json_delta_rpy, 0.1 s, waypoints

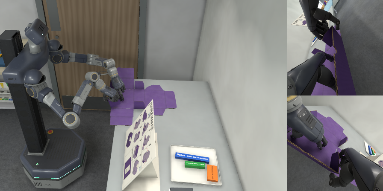R 520 -108 854, 0 0 -100, 100 3 0, 27, tips 16 18 115, 16 75 116, 6 43 72, -10 40 64, -21 39 58. L 566 29 813, 27 7 -96, -33 94 -3, 96, tips 15 13 122, 23 -106 124, 6 -106 125, -10 -40 66, -22 -40 59. Base. Camera 711 -1566 2001, 2 80 -60, 100 1 4

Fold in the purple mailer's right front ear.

{"right": {"position": {"x": 1.1, "y": 7.1, "z": -4.6}, "rotation": {"roll": 0.0, "pitch": 0.1, "yaw": 0.2}, "grip": 0.06, "thumb": {"thumb_x": 1.0, "thumb_y": 16.0, "thumb_z": -5.0}, "index": {"index_x": 2.0, "index_y": -15.0, "index_z": -6.0}, "middle": {"middle_x": 0.0, "middle_y": 0.0, "middle_z": -3.0}, "ring": {"ring_x": 0.0, "ring_y": 0.0, "ring_z": -3.0}, "little": {"little_x": 1.0, "little_y": 1.0, "little_z": -3.0}}, "left": {"position": {"x": -0.3, "y": 1.0, "z": -9.6}, "rotation": {"roll": 1.2, "pitch": 0.8, "yaw": 0.2}, "thumb": {"thumb_x": 2.0, "thumb_y": 1.0, "thumb_z": -1.0}, "index": {"index_x": 3.0, "index_y": 2.0, "index_z": 1.0}, "middle": {"middle_x": 0.4, "middle_y": -0.1, "middle_z": 0.1}, "ring": {"ring_x": 0.0, "ring_y": -0.1, "ring_z": -1.4}, "little": {"little_x": 0.2, "little_y": 0.0, "little_z": 0.1}}, "base": {"forward": 0.4, "left": 0.3, "turn_left": 0.0}}
